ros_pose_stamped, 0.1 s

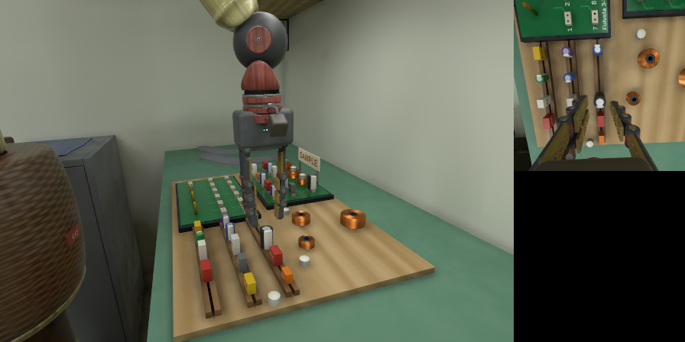R 603 -154 101, 0 0 -100, 99 10 0, 38. Camera 511 -604 325, 16 94 -31, 98 -18 -4
pose: {position: {x: 0.6027, y: -0.1543, z: 0.1005}, orientation: {x: -0.670, y: -0.742, z: 0.000, w: 0.000}}
gripper: {position: 0.0385}

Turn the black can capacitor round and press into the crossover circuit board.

pose: {position: {x: 0.6025, y: -0.1537, z: 0.0838}, orientation: {x: -0.670, y: -0.742, z: 0.000, w: 0.000}}
